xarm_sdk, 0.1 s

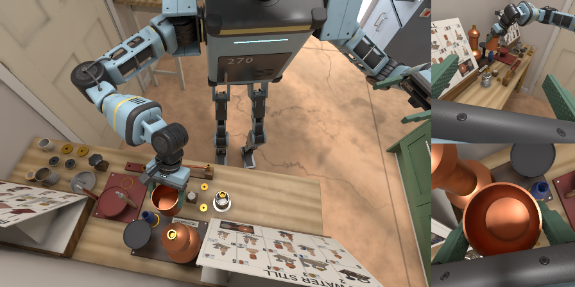R 576 -325 233, 46 -20 -86, -41 -91 0, 79. L 424 299 434, 16 -98 -11, -99 -16 -5, 110. Base. Camera 777 -186 900, -49 3 -87, 7 100 -1
right.set_servo_cartesian([575.9, -324.6, 232.7, -179.7, -30.2, -24.1])
right.set_gripper_position(613)
left.set_servo_cartesian([424.3, 298.9, 433.9, -156.4, -83.3, -104.2])
left.set_gripper_position(850)
base.move(0.0, 0.0, 0.0)

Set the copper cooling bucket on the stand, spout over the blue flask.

right.set_servo_cartesian([588.6, -359.3, 233.6, -179.7, -30.2, -33.1])
right.set_gripper_position(536)
left.set_servo_cartesian([424.2, 299.0, 434.0, -156.2, -83.3, -104.4])
base.move(0.1, 0.1, 0.0)
